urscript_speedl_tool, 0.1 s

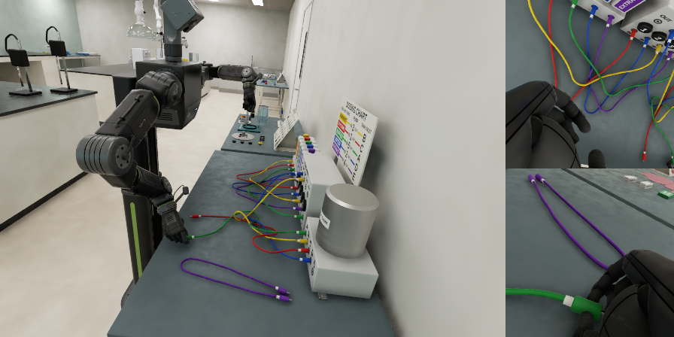R -170 616 725, 40 91 13, 30 1 -95, 2, tips 15 29 90, 15 49 91, 6 38 53, -9 35 47, -18 35 43. L -6 262 1309, -31 32 -90, -44 -88 -16, 11, tips 14 -23 91, 14 -56 92, 6 -37 62, -9 -33 55, -18 -33 50. Base. Camera 628, 4 41 91, 100 -9 0

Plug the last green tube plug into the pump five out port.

speedl(in_tool([-0.011, -0.006, 0.015, -0.05, -0.10, 0.08]), a=5) # right
rq_move(255) # right
set_thumb([0.000, -0.048, 0.024]) # right
set_index([-0.009, 0.040, 0.028]) # right
set_middle([0.000, 0.000, 0.000]) # right
set_ring([0.000, 0.000, 0.000]) # right
set_little([0.000, 0.000, 0.000]) # right
speedl(in_tool([0.000, 0.000, 0.000, 0.00, 0.00, 0.00]), a=5) # left
rq_move(218) # left
set_thumb([0.000, 0.000, 0.000]) # left
set_index([0.000, 0.000, 0.000]) # left
set_middle([0.000, 0.000, 0.000]) # left
set_ring([0.000, 0.000, 0.000]) # left
set_little([0.000, 0.000, 0.000]) # left
set_base([0.000, 0.000, 0.00])
